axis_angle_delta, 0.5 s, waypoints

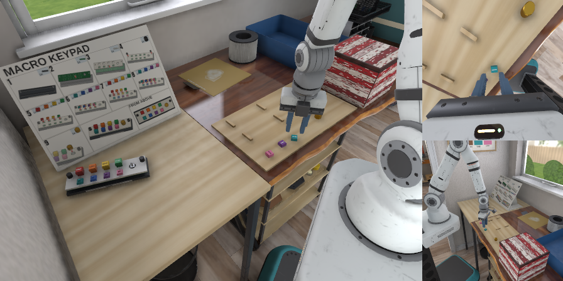R 287 -247 58, 1 0 -100, -96 -28 -1, 28. Base. Camera 202 366 577, 37 -61 -70, -87 -49 -4

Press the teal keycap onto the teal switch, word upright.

position: -0.5 -0.6 -1.4; rotation: -0.61 0.78 0.12 0.4
base: 0.0 0.0 0.0
